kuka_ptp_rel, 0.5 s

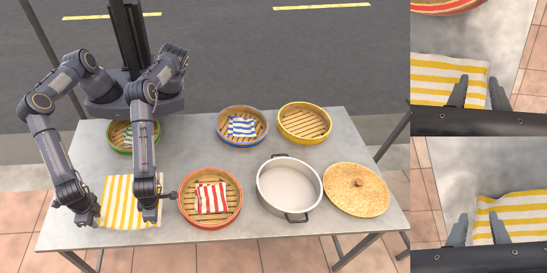R joints 5 78 22 50 135 -62 114, 641 -127 805, -1 4 -100, -100 0 1, 33. L joints -21 84 -40 47 27 60 88, 643 94 805, -1 -4 -100, 100 -1 -1, 32. Torso joints 565. Base. Camera 1112 280 1796, -65 3 -76, 7 100 -2

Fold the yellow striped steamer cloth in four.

R: PTP_REL {A1 -0.73, A2 5.82, A3 -1.30, A4 -6.12, A5 -1.36, A6 -0.39, A7 -0.75}
L: PTP_REL {A1 2.52, A2 6.33, A3 -0.70, A4 -7.78, A5 -1.07, A6 1.35, A7 3.05}
